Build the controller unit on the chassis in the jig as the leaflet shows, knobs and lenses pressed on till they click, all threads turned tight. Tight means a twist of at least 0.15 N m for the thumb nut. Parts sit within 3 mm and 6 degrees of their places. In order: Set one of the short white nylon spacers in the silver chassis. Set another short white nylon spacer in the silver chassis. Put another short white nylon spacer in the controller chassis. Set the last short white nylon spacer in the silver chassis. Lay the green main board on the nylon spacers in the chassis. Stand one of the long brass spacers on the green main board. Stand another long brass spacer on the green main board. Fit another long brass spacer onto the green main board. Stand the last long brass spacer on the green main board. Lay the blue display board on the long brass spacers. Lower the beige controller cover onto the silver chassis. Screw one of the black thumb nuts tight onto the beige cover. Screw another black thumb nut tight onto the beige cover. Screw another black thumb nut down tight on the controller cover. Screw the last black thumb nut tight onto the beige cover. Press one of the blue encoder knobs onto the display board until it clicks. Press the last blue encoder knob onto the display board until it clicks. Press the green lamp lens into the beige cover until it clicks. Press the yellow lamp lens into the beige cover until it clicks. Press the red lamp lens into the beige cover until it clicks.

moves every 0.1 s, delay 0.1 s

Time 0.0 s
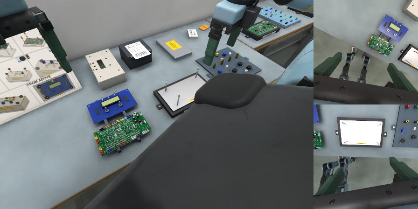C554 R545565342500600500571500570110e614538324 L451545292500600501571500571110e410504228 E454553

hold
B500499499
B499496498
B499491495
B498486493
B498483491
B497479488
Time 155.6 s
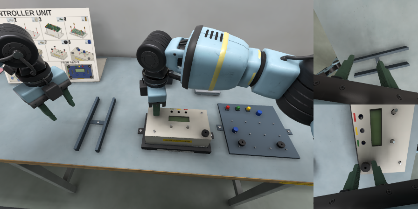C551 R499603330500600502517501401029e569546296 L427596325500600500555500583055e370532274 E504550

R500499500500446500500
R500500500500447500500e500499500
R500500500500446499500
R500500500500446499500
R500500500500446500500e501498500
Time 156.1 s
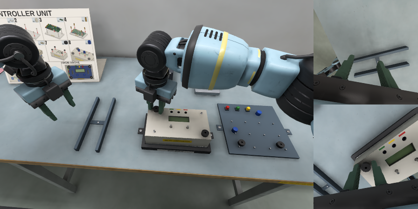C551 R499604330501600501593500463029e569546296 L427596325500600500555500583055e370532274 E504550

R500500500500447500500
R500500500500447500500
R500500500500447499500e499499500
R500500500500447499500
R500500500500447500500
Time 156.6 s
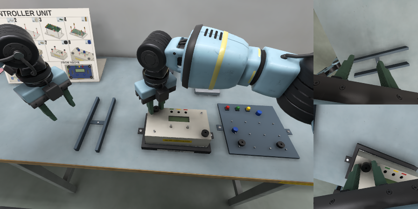C551 R499603330501600501574499567029e569545296 L427596325500600500555500583055e370532274 E504550

R500500500500446500500e500498500
R500500500500446500500
R500500500500446499500
R500501500500447499500e499498500
R500500500500447500500
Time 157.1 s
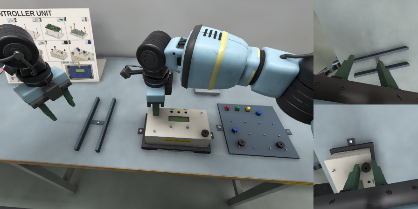C551 R499604330501600500490500600029e568546296 L427596325500600500555500583055e370532274 E504550

R500499500500446500500
R500500500500446500500e500498500
R500500500501446500500
R500500500501447500500
R500501500500447499500
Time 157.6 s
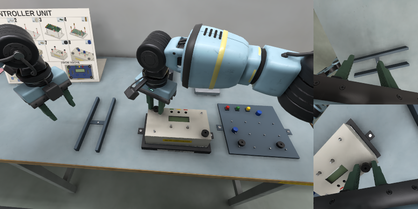C551 R499604330501600501410500543029e569544296 L427596325500600500555500583055e370532274 E504550

R500500500500447499500e500497500
R500500500500446500500
R500500500500446500500
R500500500500446500500e500499500
R500500500500451500483
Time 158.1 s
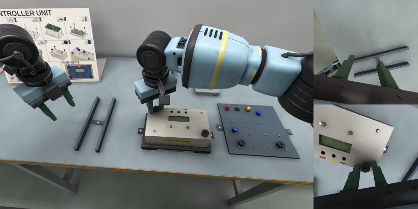C551 R499604330501600501416501445029e569545296 L427596325500600500555500583055e370532274 E504550

R500500501500470500500
R500500500500494500500
R500500500500522500500
R500500500500544500500e500499500
R500500500500553500500
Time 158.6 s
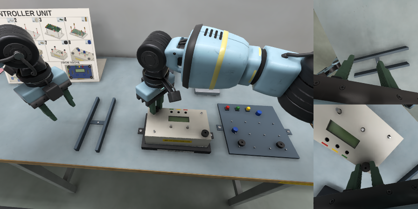C551 R499604330501600501424501435020e569545296 L427596325500600500555500583055e370532274 E504550

R500500500500554500500
R500500500500553501500e498499501
R499500500500554501500
R499500500500554501500
R499500500500553501500e500500500
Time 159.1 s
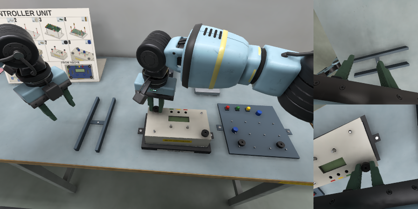C551 R499603330501600501405501532020e569544296 L427596325500600500555500583055e370532274 E504550

R499500500500554501500
R499500500500554501500
R499500500500554501500e501500500
R499500500500554501500
R499500500500553501500
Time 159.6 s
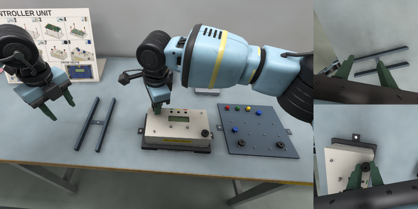C551 R499603330501600500479500598020e568545296 L427596325500600500555500583055e370532274 E504550

R499500500500553501500e501500500
R499500500500554501500
R499500500500554500500
R499500500500553500500e499500500
R499500500501554501500
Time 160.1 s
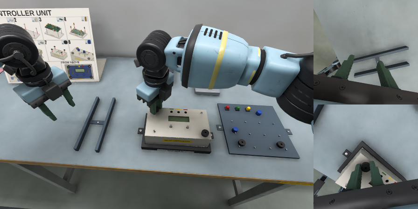C551 R499603330501600500579499562020e568545296 L427596325500600500555500583055e370532274 E504550

R499500500501554501500
R499500500500554501500e501500500
R499500500500554501500
R499500500500554501500
R499500500500554501500e500500500
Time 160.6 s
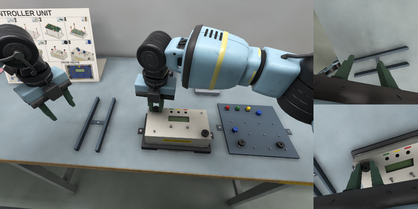C551 R499604330501600501597500474020e569545296 L427596325500600500555500583055e370532274 E504550

R499500500500554501500
R499500500500554501500
R500500500500553501500e501501500
R500500500500553501500
R500500500501550501500
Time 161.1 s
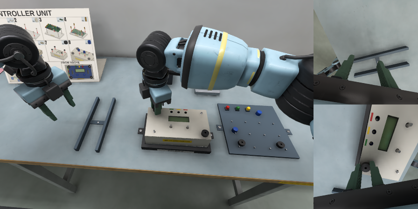C551 R499604330501600501528500404020e569546296 L427596325500600500555500583055e370532274 E504550

R500500500501531501500
hold
hold
R500500500500500500500
hold
R500500500500500500510
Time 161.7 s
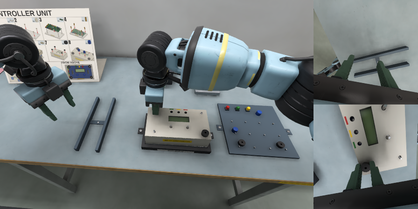C551 R499604330500600501491501400020e569547295 L427596325500600500555500583055e370532274 E504550

R500500500500499500508
R500500500500495500500
R500500500500476500500e501496500
R500500500500456500500
R500499500500448500500
